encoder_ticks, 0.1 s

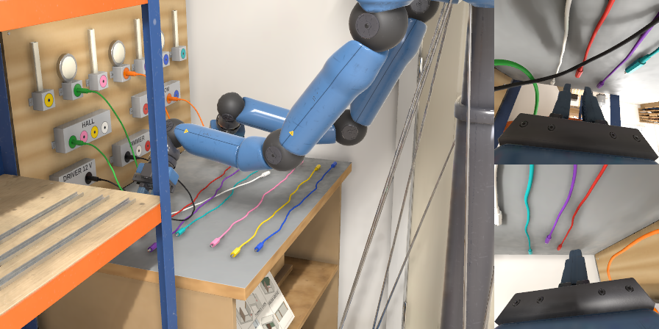R joints -18 20 87 -43 -92 68, 613 -200 84, 38 -59 -71, 85 53 0, 0. L joints -10 30 65 -46 -99 91, 612 277 56, 4 71 -70, -100 5 0, 24. Torso joints 612. Base. Camera -215 1583 690, 37 -87 -32, -92 -39 -2
1841,2274,3038,1561,997,2825,0,1929,2389,2792,1529,919,3088,24,612,0,0,2048

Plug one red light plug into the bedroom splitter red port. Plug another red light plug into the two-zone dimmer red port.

1881,2303,2976,1544,977,2895,0,1929,2389,2793,1529,920,3088,24,612,0,0,2048
